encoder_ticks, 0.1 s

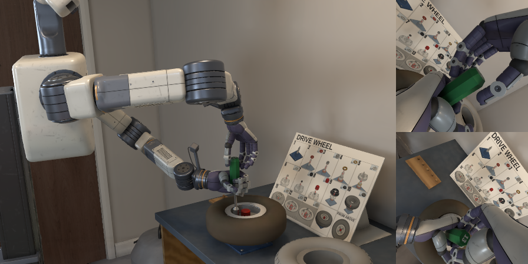R joints 96 27 -107 94 83 -62 43, 544 -58 1107, -31 -16 -94, 83 43 -35, 39, tips 15 20 124, 21 74 126, 4 74 125, -12 74 122, -27 77 109. L joints 43 22 -86 87 118 32 25, 559 -114 1052, 23 -97 -3, -97 -23 5, 10, tips 8 -8 123, 19 -32 83, 6 -33 83, -9 -31 79, -18 -33 71. Torso joints 880. Base. Camera 86 -1429 1562, 24 94 -24, 96 -26 -6
3140,2352,826,3122,2989,1339,2542,39,15,20,124,21,74,126,4,74,125,-12,74,122,-27,77,109,2538,2297,1069,3038,3388,2409,2331,10,8,-8,123,19,-32,83,6,-33,83,-9,-31,79,-18,-33,71,880,0,0,2048

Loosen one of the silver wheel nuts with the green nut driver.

3153,2331,811,3138,2937,1260,2928,39,15,20,124,21,74,126,3,75,125,-12,74,122,-27,77,109,2538,2297,1069,3038,3388,2408,2331,10,9,-8,124,19,-32,83,6,-33,82,-9,-30,78,-18,-33,72,880,0,0,2048
